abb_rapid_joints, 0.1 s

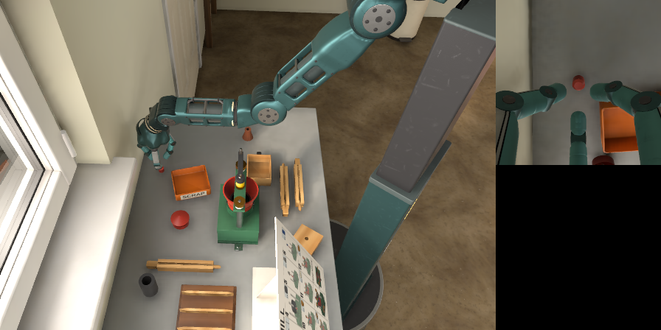R joints -35 28 59 -15 -49 -156, 520 280 60, 0 0 -100, -96 -29 0, 31, tips 0 -24 152, 20 12 152, -20 12 152. Torso joints 747. Base. Camera -189 758 1042, 38 -50 -78, -78 -63 3
MoveAbsJ [-34.8,28.4,58.8,-15.0,-49.5,-156.0], vmax, fine, tool0;
g_MoveTo 30.7;
Set_thumb [0.0,-23.9,152.4];
Set_index [20.4,11.8,151.9];
Set_middle [-20.4,11.8,152.1];
Set_torso [747.2];
Set_base [0.0,0.0,0.0];

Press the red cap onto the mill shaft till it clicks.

MoveAbsJ [-35.0,29.1,54.6,-16.3,-46.2,-154.6], vmax, fine, tool0;
g_MoveTo 31.1;
Set_index [20.5,12.1,152.0];
Set_middle [-20.5,12.1,152.2];
